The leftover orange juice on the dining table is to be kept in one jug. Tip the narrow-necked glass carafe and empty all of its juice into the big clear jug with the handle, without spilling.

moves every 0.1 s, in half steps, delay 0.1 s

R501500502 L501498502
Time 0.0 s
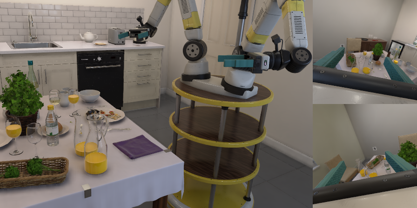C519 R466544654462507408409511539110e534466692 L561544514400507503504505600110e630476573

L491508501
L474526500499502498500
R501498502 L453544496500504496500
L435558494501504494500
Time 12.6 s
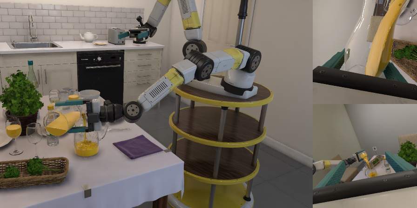C519 R466544654462507408409511539110e534466692 L416600497402506482507599492089e548557554

L503488505494502501500
L500488504494502501500
L500488504494502501500
L501486506494500501500
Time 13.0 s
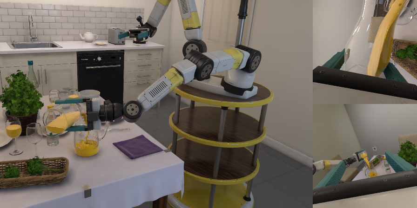C519 R466544654462507408409511539110e534466692 L416599497401504484506599488089e548557554

L503486505494500501500
L501486506494502501500
L501486506494504501500
L503486508492504503500
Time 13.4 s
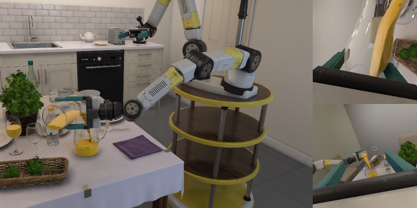C519 R466544654462507408409511539110e534466692 L415597498401502485505598482089e548557555

L503484508492502503500
L501486506492502503500
L501484509492502503500
L501486509492502503500
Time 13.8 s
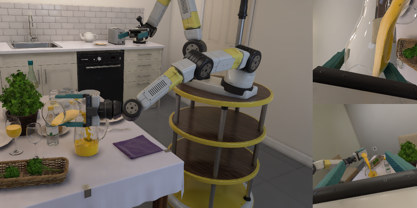C519 R466544654462507408409511539110e534466692 L415595499401500486503597476089e548557555

L501484509492502503500
L501486506492502503500
L503486508494502501500
L503488508494502501500
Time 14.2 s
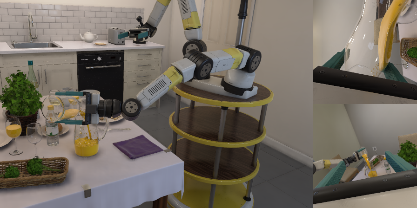C519 R466544654462507408409511539110e534466692 L414592501401497488501595470089e548556555

L503486508492502503500
L503486508492504503500
L504486510492504503500
L504486510492502503500
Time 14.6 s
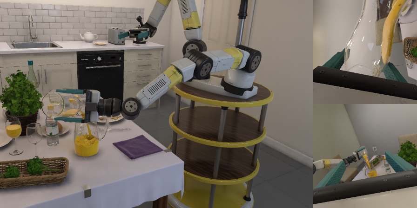C519 R466544654462507408409511539110e534466692 L414590503401495491499593464089e547556555

L501486509492502503500
L501486509492502503500
L503486508492502503500
L504486510494502501500
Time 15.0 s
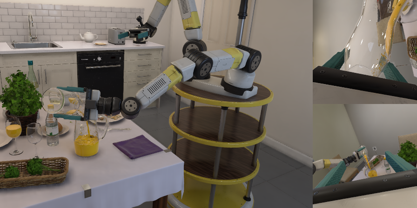C519 R466544654462507408409511539110e534466692 L414588504401493493497591458089e547556555

L504486510494502501500
L502486511492502503500
L502486511492502503500
L504488510493502504500
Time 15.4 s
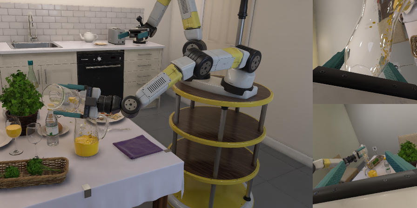C519 R466544654462507408409511539110e534466692 L413586506401491495495588453089e547554556

L504486510493502504500
L504488510492502503500
L504486510492504503500
L503490508494502501500
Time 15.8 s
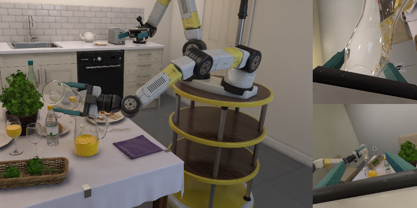C519 R466544654462507408409511539110e534466692 L413584508401489497492585448089e547554556

hold
L504494502
hold
hold
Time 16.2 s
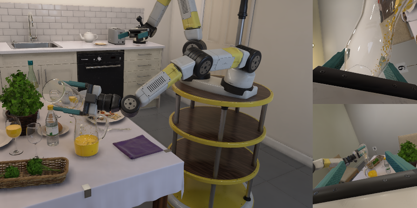C519 R466544654462507408409511539110e534466692 L413583508401488497492584447089e547554556

hold
hold
hold
L505506490511498498500
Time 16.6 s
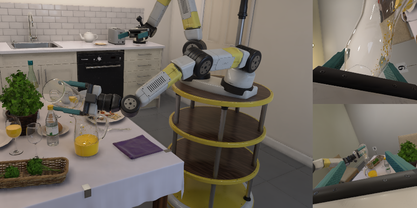C519 R466544654462507408409511539110e534466692 L413583508401488497492584447089e547554556

L507518477524494492500
L509532466534490491500
L513542461543488490500
L516552462548486489500
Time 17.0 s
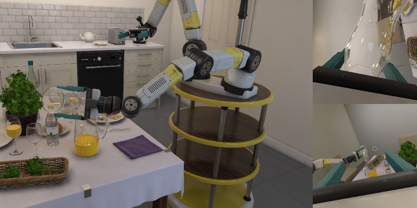C519 R466544654462507408409511539110e534466692 L414591502401497489500595470089e548555555

L519552467548486489500
L522552475546488490500
L523548481547488492500
L524546490548486494500
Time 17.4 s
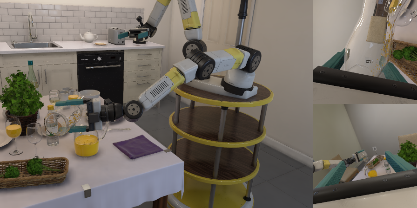C519 R466544654462507408409511539110e534466692 L418603495402510481509599506089e550556553

L526542496546486495500e505490497
L525540503547488496500
L527536509547488496500
L528532515549490495500
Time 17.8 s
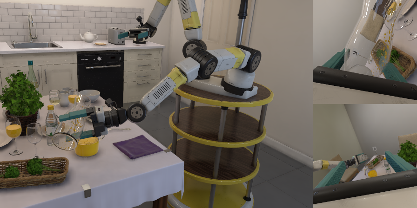C519 R466544654462507408409511539110e534466692 L422612495405520477510592538089e551553552

L529524520550494497500
L531520523550500497500
L532514525548506498500
L534514524548508498500
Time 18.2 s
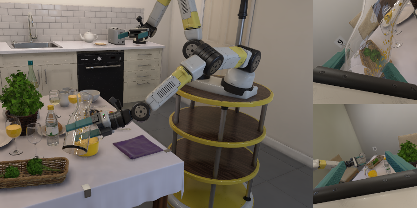C519 R466544654462507408409511539110e534466692 L428618499406531484511571570089e556549548

L532514525550508497500
L533518527549508495500
L533522527549508495500
L533532527549508495500
